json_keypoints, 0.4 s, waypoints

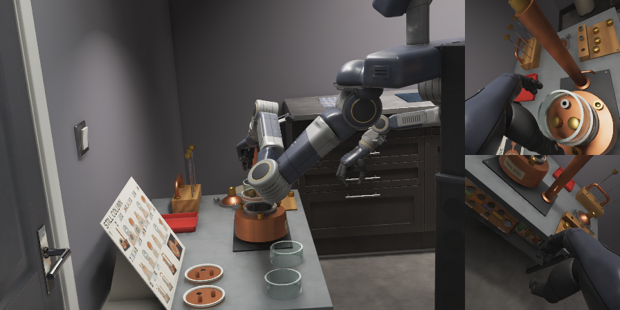R 424 -228 104, 0 0 -100, 65 76 1, 35, tips 15 22 124, 24 72 125, 6 72 125, -10 40 66, -21 39 59. L 517 174 241, -1 1 -100, -96 27 1, 96, tips 15 11 123, 23 -107 124, 6 -105 126, -10 -42 58, -22 -41 53. Base. Camera -785 1442 753, 72 -65 -24, -68 -73 -8
{"right": {"points": [423.6, -228.9, 224.3, 406.0, -249.6, 104.1, 441.9, -207.3, 104.4], "thumb": [15.4, 21.7, 123.8], "index": [23.7, 72.4, 125.4], "middle": [6.3, 72.0, 125.2], "ring": [-10.1, 40.1, 66.1], "little": [-21.3, 39.1, 59.4]}, "left": {"points": [517.5, 172.2, 360.9, 461.0, 189.3, 241.4, 572.6, 157.8, 240.4], "thumb": [14.8, 11.3, 123.1], "index": [23.2, -106.5, 124.0], "middle": [6.0, -104.8, 125.9], "ring": [-10.0, -41.8, 57.8], "little": [-21.8, -40.8, 52.7]}, "base": [0.0, 0.0, 0.000]}

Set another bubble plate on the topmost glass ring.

{"right": {"points": [423.7, -228.9, 224.1, 406.1, -249.3, 104.0, 441.7, -207.5, 104.2], "thumb": [15.5, 21.6, 123.8], "index": [23.6, 72.6, 125.4], "ring": [-10.1, 40.3, 65.8], "little": [-21.3, 39.3, 59.1]}, "left": {"points": [489.7, 244.4, 366.0, 433.9, 271.2, 248.0, 538.8, 221.8, 244.1], "thumb": [14.8, 9.3, 124.1], "index": [23.2, -103.5, 125.0], "middle": [6.0, -102.8, 124.9], "ring": [-9.9, -41.0, 64.2], "little": [-21.4, -39.8, 58.3]}, "base": [-0.1, 0.3, -0.001]}
